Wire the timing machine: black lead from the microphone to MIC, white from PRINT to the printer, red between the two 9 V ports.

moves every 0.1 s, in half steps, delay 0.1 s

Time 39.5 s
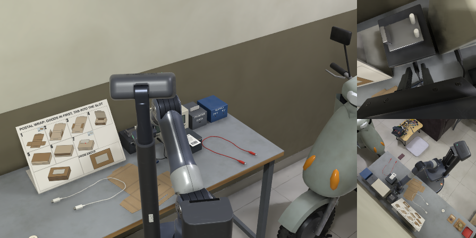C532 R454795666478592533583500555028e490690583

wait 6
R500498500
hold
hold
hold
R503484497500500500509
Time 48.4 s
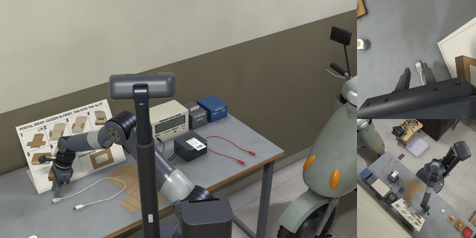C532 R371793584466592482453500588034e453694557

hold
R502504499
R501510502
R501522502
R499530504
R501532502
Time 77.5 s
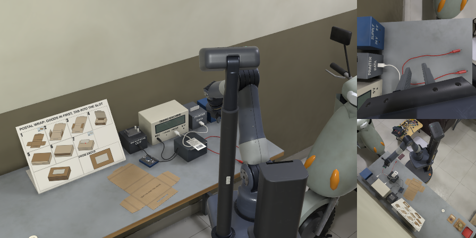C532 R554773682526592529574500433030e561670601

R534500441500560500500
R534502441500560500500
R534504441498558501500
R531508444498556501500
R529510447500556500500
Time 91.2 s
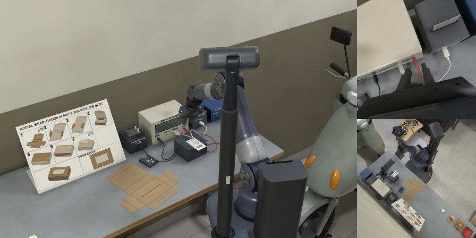C532 R510784701482593533588500548030e549683617

R548446469500558500500
R555466469498558501500
R561476469498560501500
R566486470500560500500
R567492469499560498500
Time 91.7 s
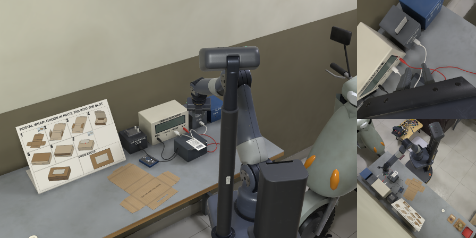C532 R526771693503593538600500492030e554673605

R570496470499560498500
R572500469500560500500
R574502469500560500500
R573506467500560500500
R571506468500560500500
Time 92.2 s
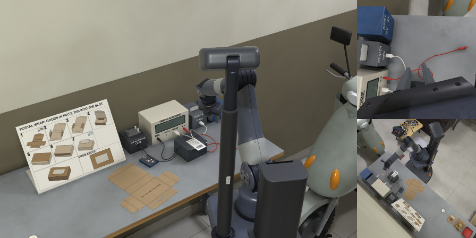C532 R544771684523592531580500440030e558670601

R573504467500560500500
R571506468497558499500
R569508468497558499500
R566510470500558500500
R563514468500558500500
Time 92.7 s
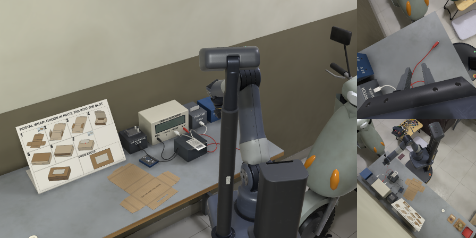C532 R562772676535593515541500409030e562670601

R559518468500556500500
R555522469499554498500
R550526473499552498500
R546532475500550500500
R540540477500548500500
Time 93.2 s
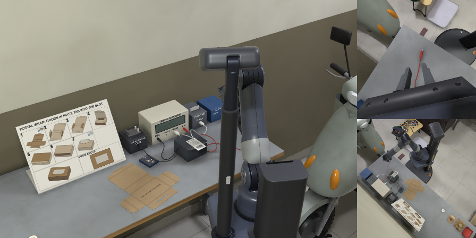C532 R577778668538592496490500401030e566671605

R536546476500548500500
R531548480500546500500
R525546482500542500500
R519534487500528500500
R512520491500516500500
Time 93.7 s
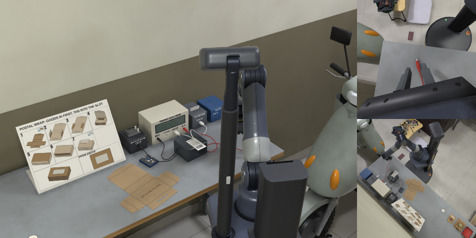C532 R587791662532592479446500416030e571676614

R505508496500508500500
hold
hold
R501498497
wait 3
R502504499
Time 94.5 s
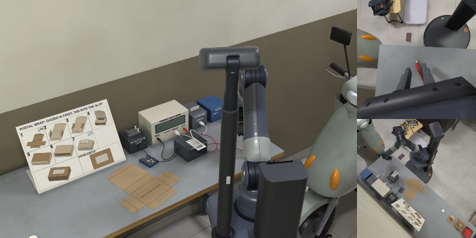C532 R588793662531592478442500419030e572678616

R501512497
R501522497
R501528497
R501530497
R501526497
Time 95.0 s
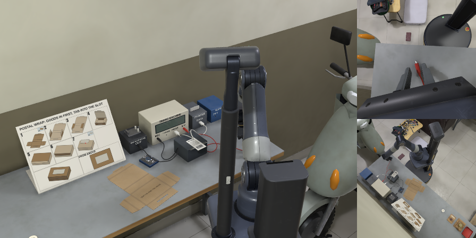C532 R588798661531592477442500419030e572680619

R499520498
R499514498
hold
hold
R501500497500500500471
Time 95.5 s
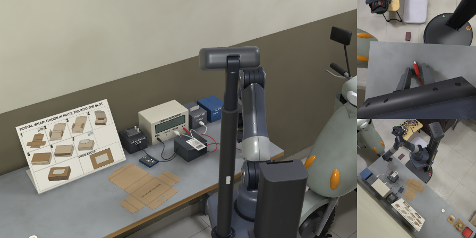C532 R588802661531592477442500419030e571682621

hold
hold
hold
hold
hold
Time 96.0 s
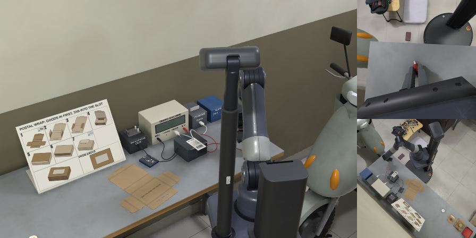C532 R588803661531592477442500419011e571682622

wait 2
R502494499
R502484499500498500500
R501466504500490500500
R499450509500480500500
R499440515500466500500
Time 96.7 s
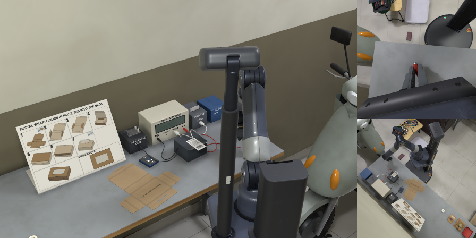C532 R588799662532592478444500417011e571680619

R502436523500454500500
R501438525500448500500
R500438528502446499500
R498438530502444499500
R497440533500442500500
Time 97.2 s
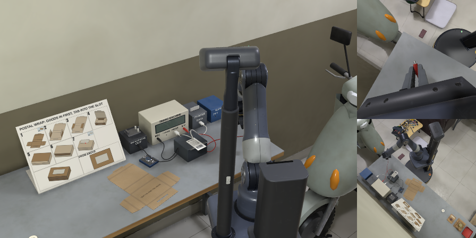C532 R587781669538592496488500401011e570673608

R497446537500440500500
R496454542500440500500
R494460547500438500500
R493464551501440502500
R493472556503440501500
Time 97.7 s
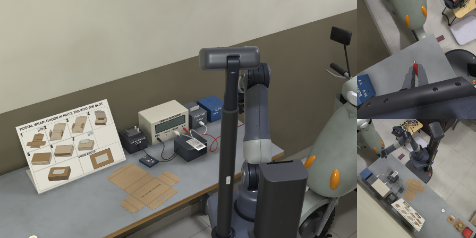C532 R586768680534592516544499410011e571668600

R492478558502440499500
R490484561500440500500
R488490566500438500500
R489494568502438499500
R487498569503438501500
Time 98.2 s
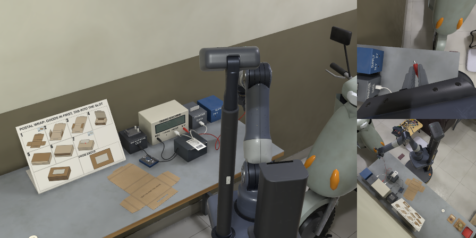C532 R583763698520593532586499448011e573670603

R487500569501440502500
R487502569500440500500
R484508568502440499500
R486514567502442499500
R484524566502444499500
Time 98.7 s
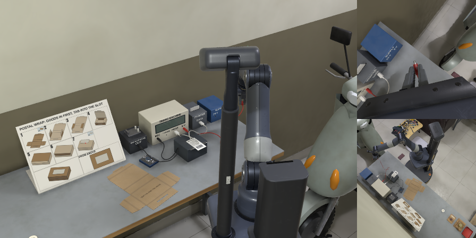C532 R579765717500593538600500502011e576677615

R482536566503446501500
R480550563503454501500
R480562556500460500500
R479568548500466500500
R481568541503474501500
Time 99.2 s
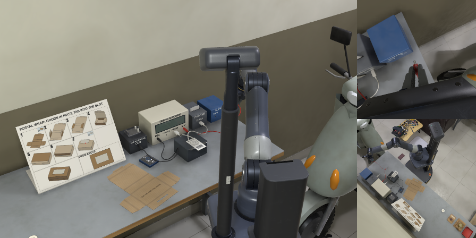C532 R574778734483593533589500545011e579694633

R487550528503482501500
R492532518502488499500
R496514508
R498504501500498500500
hold
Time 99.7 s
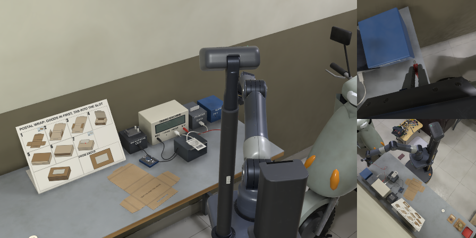C532 R571789740479592532583500555011e579707641

hold
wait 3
R497502497
R491508493
R483516487
R477522485
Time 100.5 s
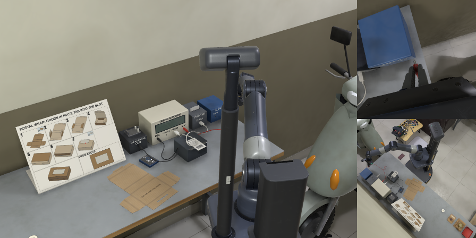C532 R570790739479593531583500556011e578707641

R473524484
R474522486
R482514492
R489504500
R493500505
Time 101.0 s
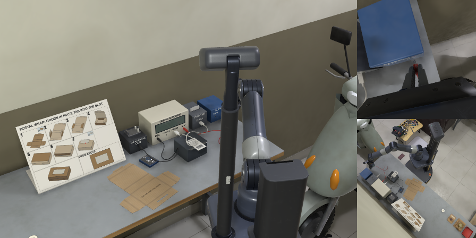C532 R564796737479593532583500556011e575706641

R495500504
R495498504
R496496506
hold
hold
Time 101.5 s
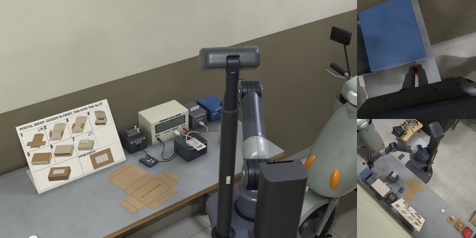C532 R562796738479593531583500556011e574708642

hold
R498498505
R495498508
R493498511
R492498514
hold
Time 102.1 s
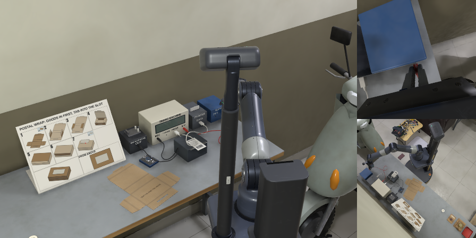C532 R562796739479593530583500556011e574709643

R496498508
hold
hold
R501498502
R503498497
hold
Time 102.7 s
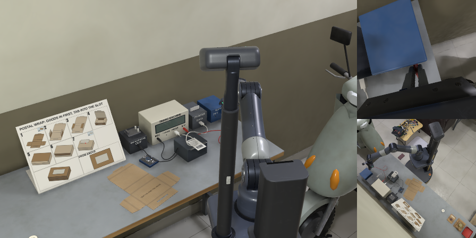C532 R561796740479593531583500556011e574710643

R503498497
hold
hold
R501498497500500500518
hold
R500498500
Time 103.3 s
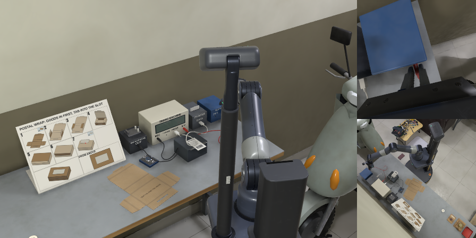C532 R562796740479593532583500556019e574709643

hold
hold
R501498497
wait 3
R503488497
R505476492
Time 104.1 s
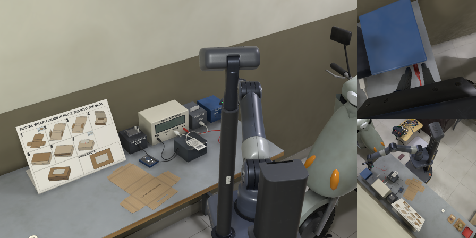C532 R562796740479593531583500556029e574709643

R512460481
R521450469
R530444455
R538444446
R543440437
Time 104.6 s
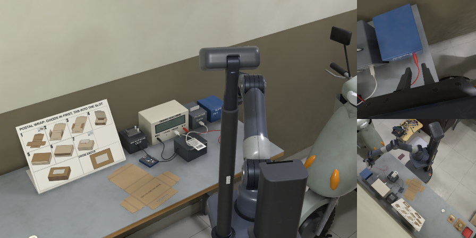C532 R567784732479592532583500556029e576699637

R542440435
R540446441
R535456449500500500500
R525468463
R515480477
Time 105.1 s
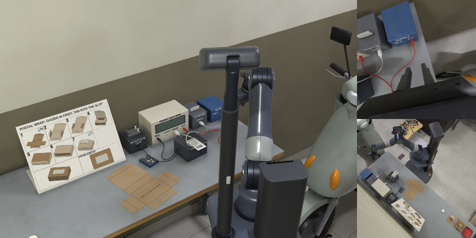C532 R577770717479592532583500556029e581683622

R507490489
hold
hold
hold
hold
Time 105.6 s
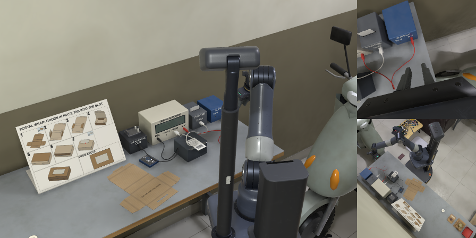C532 R578768715479592532583500556029e581680619

hold
hold
hold
hold
hold
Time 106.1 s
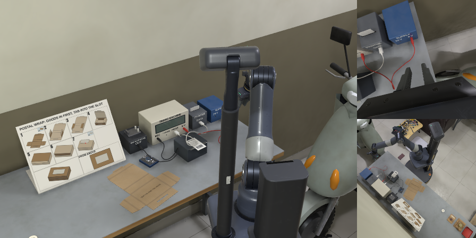C532 R578768715479592532583500556029e581680619

done
